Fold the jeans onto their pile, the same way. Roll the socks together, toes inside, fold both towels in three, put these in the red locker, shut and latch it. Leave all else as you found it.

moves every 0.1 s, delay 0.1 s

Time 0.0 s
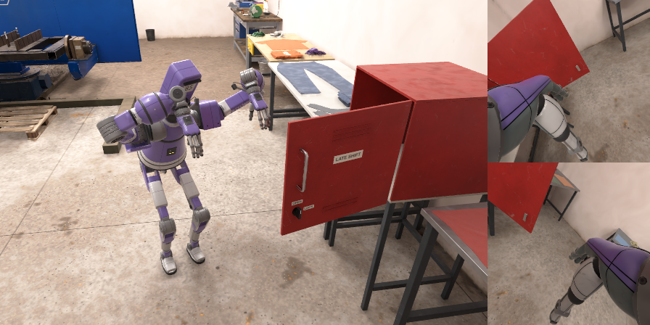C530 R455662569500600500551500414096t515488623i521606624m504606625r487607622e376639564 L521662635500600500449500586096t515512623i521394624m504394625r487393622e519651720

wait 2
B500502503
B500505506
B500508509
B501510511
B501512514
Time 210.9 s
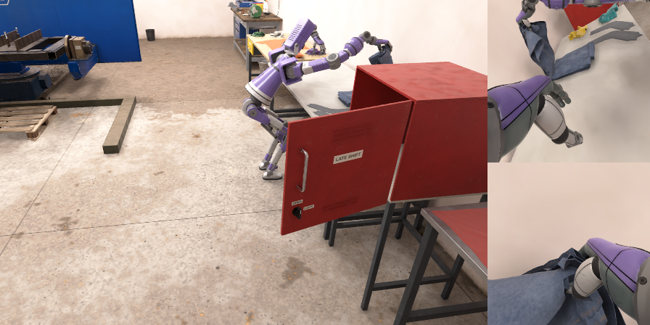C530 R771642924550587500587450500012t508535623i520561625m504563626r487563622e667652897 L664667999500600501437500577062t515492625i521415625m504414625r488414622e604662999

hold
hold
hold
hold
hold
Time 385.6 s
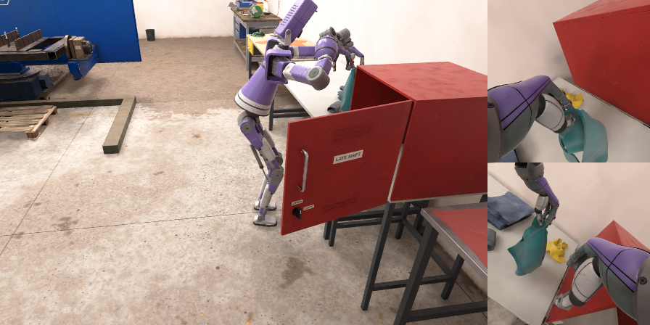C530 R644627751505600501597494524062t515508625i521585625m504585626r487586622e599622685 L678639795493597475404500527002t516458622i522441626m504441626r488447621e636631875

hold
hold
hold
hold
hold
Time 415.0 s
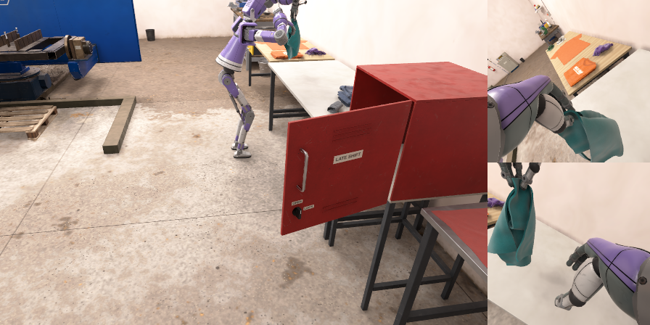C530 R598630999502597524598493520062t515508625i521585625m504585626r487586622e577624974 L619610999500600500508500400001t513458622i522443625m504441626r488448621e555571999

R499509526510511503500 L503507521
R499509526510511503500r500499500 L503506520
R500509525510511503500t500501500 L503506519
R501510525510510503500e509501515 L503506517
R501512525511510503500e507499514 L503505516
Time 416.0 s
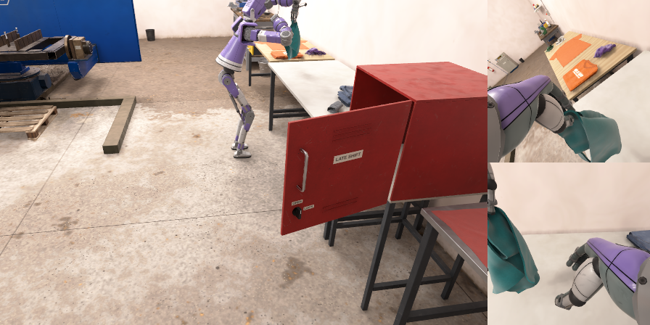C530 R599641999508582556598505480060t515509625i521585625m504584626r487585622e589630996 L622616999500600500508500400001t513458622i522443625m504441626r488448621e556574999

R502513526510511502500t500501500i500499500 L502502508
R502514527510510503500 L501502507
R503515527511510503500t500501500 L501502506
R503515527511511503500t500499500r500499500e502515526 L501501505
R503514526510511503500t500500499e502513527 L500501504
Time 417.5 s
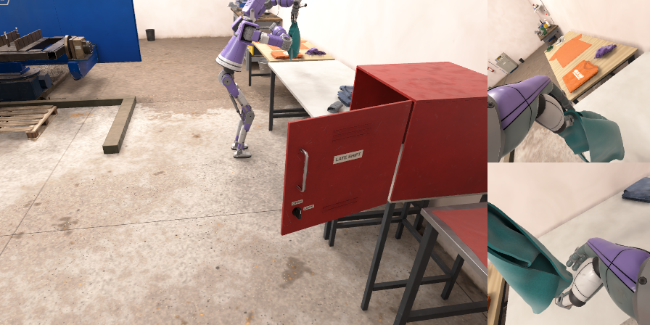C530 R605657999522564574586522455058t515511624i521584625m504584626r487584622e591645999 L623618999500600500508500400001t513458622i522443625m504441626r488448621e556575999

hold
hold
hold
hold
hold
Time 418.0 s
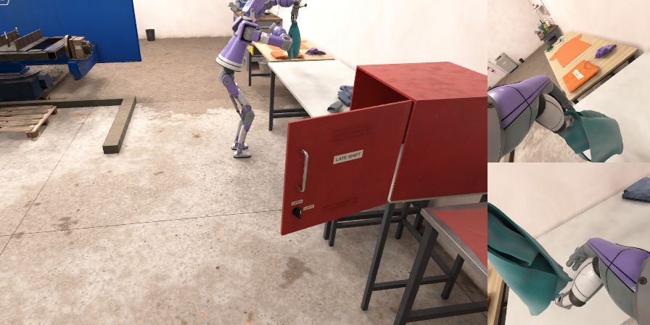C530 R605657999522564574586522455058t515511624i521584625m504584626r487584622e591645999 L623618999500600500508500400001t513458622i522443625m504441626r488448621e556575999

hold
hold
hold
hold
hold
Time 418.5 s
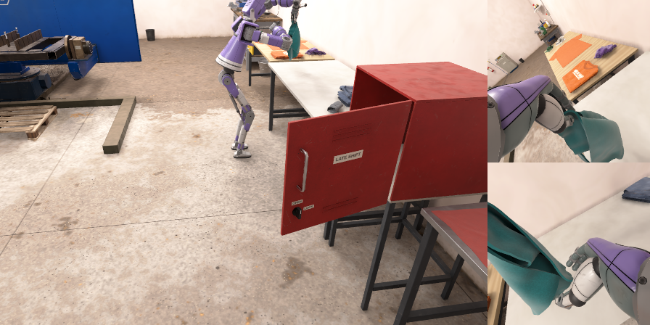C530 R605657999522564574586522455058t515511624i521584625m504584626r487584622e591645999 L623618999500600500508500400001t513458622i522443625m504441626r488448621e556575999

hold
hold
hold
hold
hold
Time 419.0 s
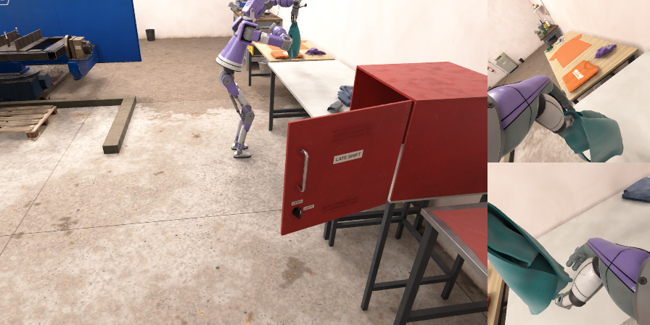C530 R605657999522564574586522455058t515511624i521584625m504584626r487584622e591645999 L623618999500600500508500400001t513458622i522443625m504441626r488448621e556575999

hold
hold
hold
hold
hold
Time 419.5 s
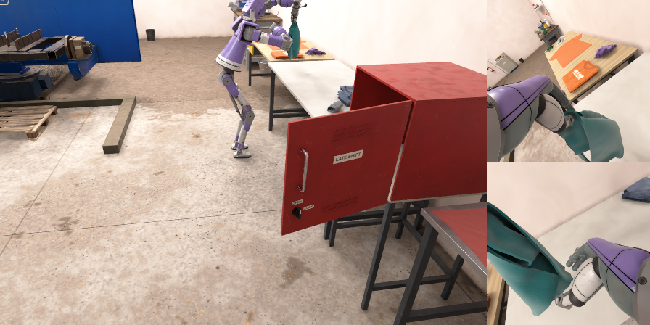C530 R605657999522564574586522455058t515511624i521584625m504584626r487584622e591645999 L623618999500600500508500400001t513458622i522443625m504441626r488448621e556575999

hold
hold
hold
hold
hold
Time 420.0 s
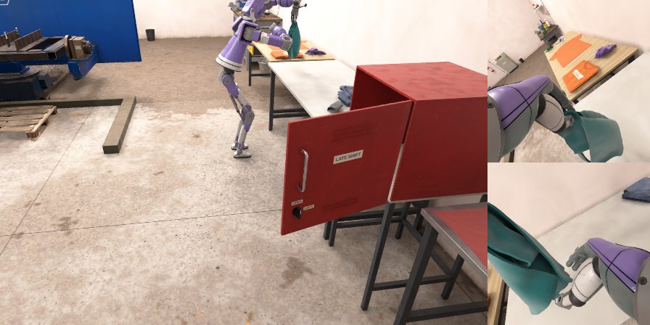C530 R605657999522564574586522455058t515511624i521584625m504584626r487584622e591645999 L623618999500600500508500400001t513458622i522443625m504441626r488448621e556575999

R504504502t500501500i500499500m500499500r500499500
R508507504t500502500r500494500
R509509506t500509500i500495500m500497500
R509509506t500504500m500495500r500497500
R509509505t500504500i500495500m500494500r500496500
R509508505t500503500i500495500m500494500r500495500
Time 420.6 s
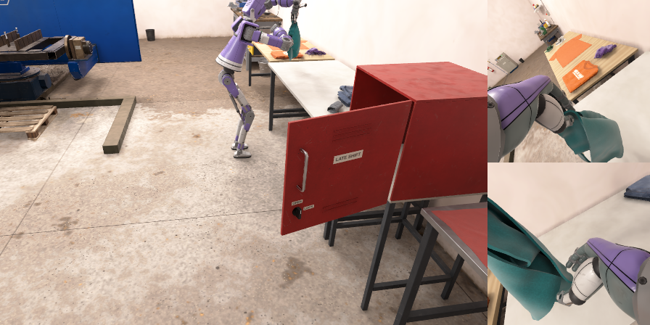C530 R609661999522564574586522455048t515516624i521579625m504580626r488579622e590647999 L623618999500600500508500400001t513458622i522443625m504441626r488448621e556575999

R510508505i500495500m500494500r500495500
R509508505t500504500i500495500m500495500e500500501
R505505503t500504499m500498499r500495500
Rt500511498i500494499m500497499r500495500
Rt500501500i500499500m500499500r500499500
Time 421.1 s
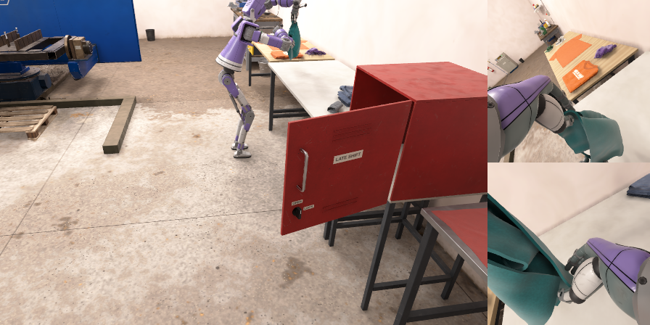C530 R613665999522564574586522455035t515522624i521572625m504572625r488571622e590648999 L623618999500600500508500400001t513458622i522443625m504441626r488448621e556575999

Rt500505499i500496499m500497499r500496500
Rt500498501i500499500m500499500r500500499
Rt500502500i500498500r500497500
Rt501509498i500495499m500497500r500497500
Rt500502500i500498500m500496500r500499500
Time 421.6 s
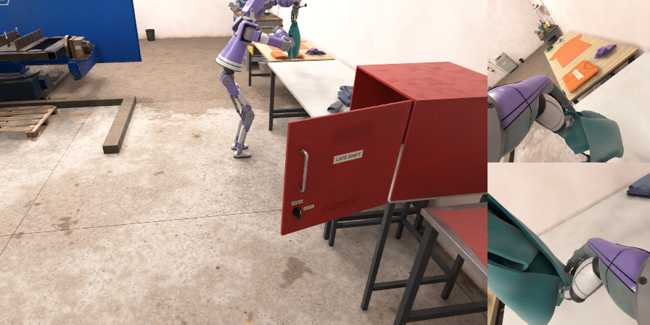C530 R613665999522564574586522455028t515526624i521568625m504570625r488567622e590648999 L623618999500600500508500400001t513458622i522443625m504441626r488448621e556575999

Rt500501500m500499500r500498500
Rt500506499i500496500m500498500r500497500
Rt501516496i500491498m500496499
Rt501517495i500490497m500495498r500498500
Rt499494502i500503501m500501501r500501500
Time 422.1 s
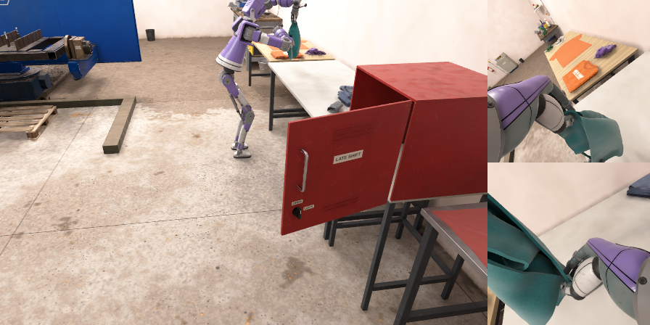C530 R613664999522564574586522455007t516540621i521559624m504565624r488563622e590648999 L623618999500600500508500400001t513458622i522443625m504441626r488448621e556575999

Rt499495502i500501501m500500501r500497500
Rt500504499i500496499m500498500
Rt502514495i499490497m500494498r500496500
Rt501513495r500497500
Ri500493498m500496499
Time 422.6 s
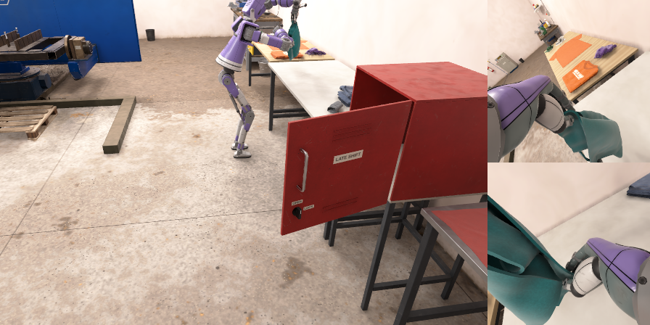C530 R613664999522564574586522455002t516542621i521557623m504561623r488560622e590648999 L623618999500600500508500400001t513458622i522443625m504441626r488448621e556575999

Ri500493498
Rt502510497r500499500
Ri499492498m500498500r500498500
Rt502510496
Rt502511496i500490497m500497500r500498500
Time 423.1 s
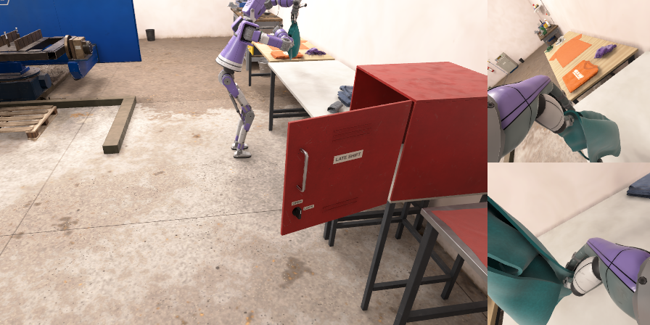C530 R613664999522564574586522455000t515543621i521557624m504558623r488557622e590647999 L623618999500600500508500400001t513458622i522443625m504441626r488448621e556575999

Ri500490497r500498500
Rt502512495
Rt502513495i499489496m500497499r500498500
hold
hold
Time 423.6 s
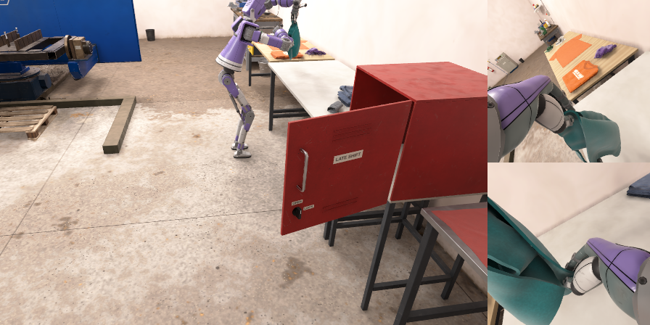C530 R613664999522564574586522455000t515543622i521557625m504556624r488554622e590648999 L623618999500600500508500400001t513458622i522443625m504441626r488448621e556575999

Rr500499500
Rt502514494
hold
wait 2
R499498494498499499500m500497499 L500499498501504499500
R497495487496497498500 L499498496501508499500
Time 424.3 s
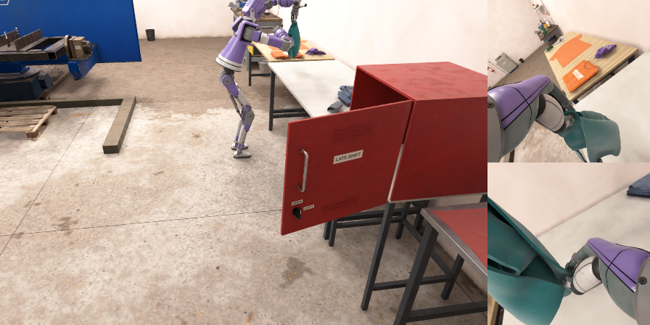C530 R613664999522564573587522455000t515544622i521557625m504556624r488553622e590647999 L623618999500600500507500400001t513458622i522443625m504441626r488448621e555575999

R495492481493495496500i499488496 L498497494502511498500
R494490478492494496500 L498497492503514498500
R495489476491494496500m501497499 L498497492503515498500
R496487476491494496500r500499500e503482481 L498497492502515497500
R497487477491494496500 L498498493502515497500
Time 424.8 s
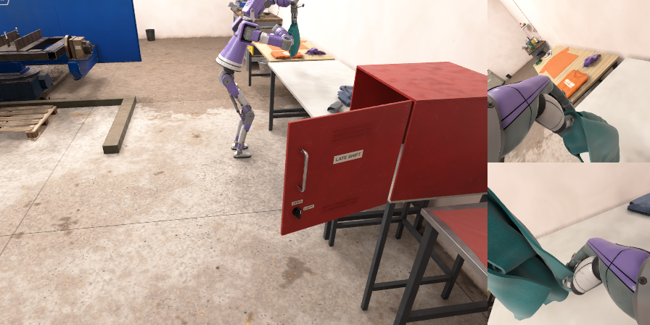C530 R610660999520572566592510461000t516543622i522556625m504556624r488553622e591641999 L622616999504600504484505401001t513458622i522442625m504441626r488448621e550572999

R498486476491494496500m500497499 L498497493503515498500
R499485476491494496500 L498497492503515498500e494501512
R500484476491494496500 L498497491502515498500e495503514
R501482476491494496500 L498498493502515498500e495505515
R501481476491494496500t502515494 L498497493503515498500e496506515
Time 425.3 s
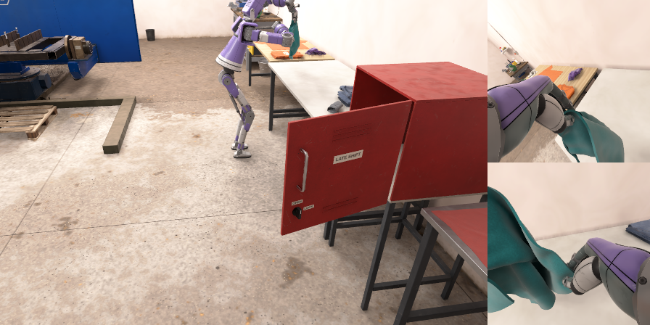C530 R609652999520581556596497471000t516543622i522556625m504555624r488552622e591632999 L621615999510599507457511410001t514458622i522442625m504441626r488448621e546572999

R501481476490494496500 L498498493503515497500e496506514
R502480477491494495500 L498497492502514497500e496506514
R503481478491495496500i499487495m500497498 L498498493502515498500e498509514
R504479479491495496500 L498497493502515498500e497508513
R506479480491494496500i498487495 L498498493503515498500e497509513
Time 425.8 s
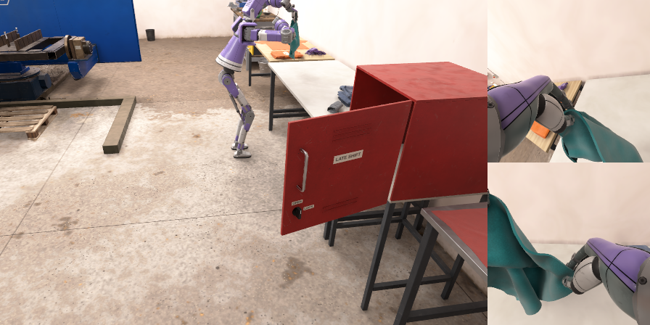C530 R610642999521588544597486482000t516543622i522557625m504555624r488552622e588623993 L621613999517598508435518426001t515458622i522442626m504441626r488448621e545576999

R508477480491494495500 L498497492503515497500e498511514
R510477481491494496500 L498497492503515497500e498510513
R511477483491494496500 L499497493502515498500e498510512
R511477484491494496500 L499497493502515498500e498512513
R511477485492494496500 L498498493502515498500e497512513
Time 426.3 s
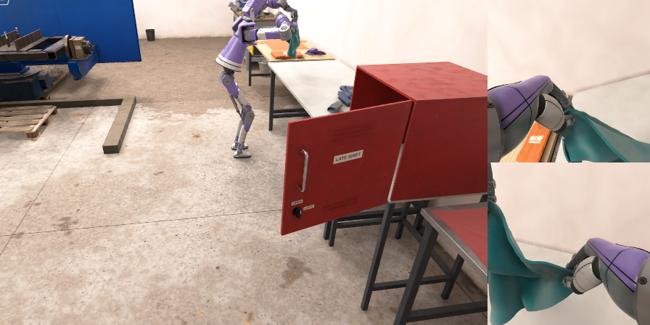C530 R615630999524592531597476497000t515543622i521557625m504555624r488552622e584616986 L620612999524597508418524448001t515458622i522441626m504442626r488448621e544582999

R511476487492494495500 L498497493503515497500
R511477487491494495500 L498497493503515497500
R511479490491494496500 L498497493502515498500
R512478490491494495500 L498498493502515498500
R512480492491495495500 L498498493502515498500
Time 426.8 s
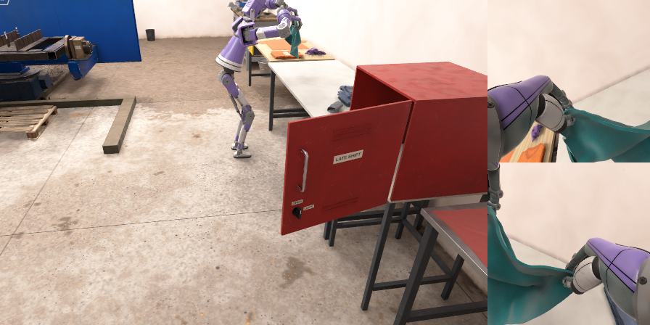C530 R621618999528594519594469512000t515543622i521557625m504555624r488552622e581610983 L619610999530595505408530473001t516457622i522441626m504442625r488448621e541586999

R512480492491495496500e497487501 L498497493503515497500
R510483495493495497500e497488500 L499498495502512498500
R507488497495496497500e498493500 L499498496501509499500
R504495498
L500499499500502499500
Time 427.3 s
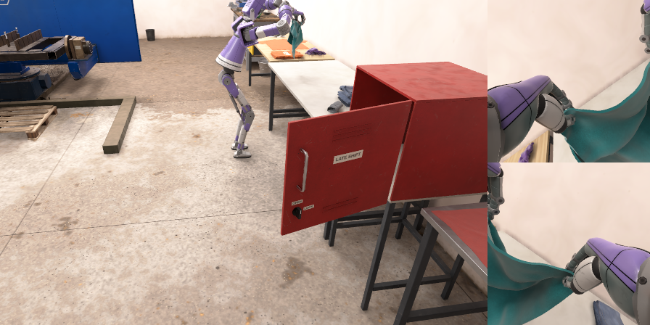C530 R626610999533594509591466524000t515543622i521557625m504555624r488552622e580606983 L619609999534594502406534495001t517457622i522441626m504442625r488448621e539588999

hold
R500500500
hold
hold
hold
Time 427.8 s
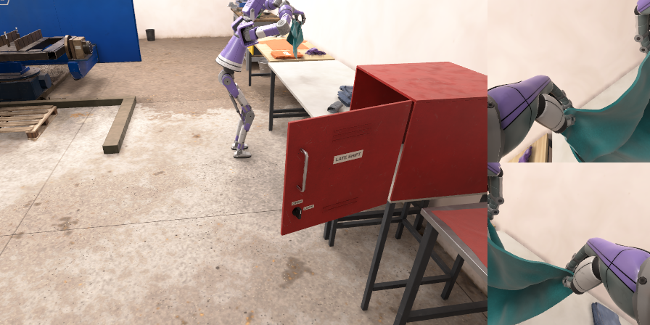C530 R627609999533594509591466524000t515543622i521557625m504555624r488552622e580606983 L619609999534594501406534495001t517457622i522441626m504442625r488448621e539589999

hold
hold
hold
hold
hold
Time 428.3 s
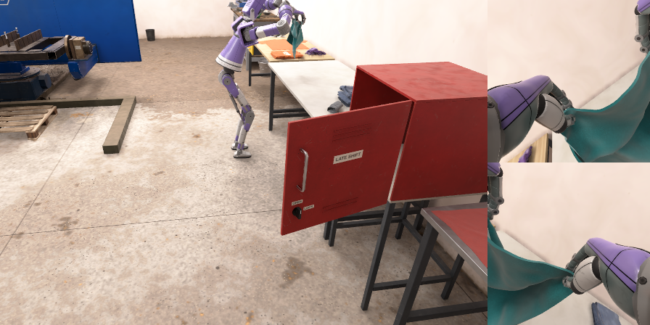C530 R627609999533594509591466524000t515543622i521557625m504555624r488552622e580606983 L619609999534594501406534495001t517457622i522441626m504442625r488448621e539589999

hold
hold
hold
hold
hold
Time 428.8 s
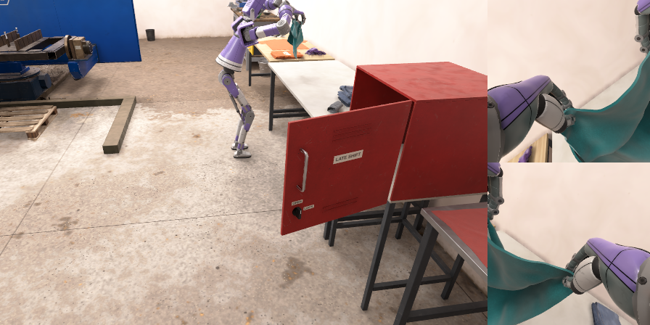C530 R627609999533594509591466524000t515543622i521557625m504555624r488552622e580606983 L619609999534594501406534495001t517457622i522441626m504442625r488448621e539589999

hold
hold
hold
hold
hold
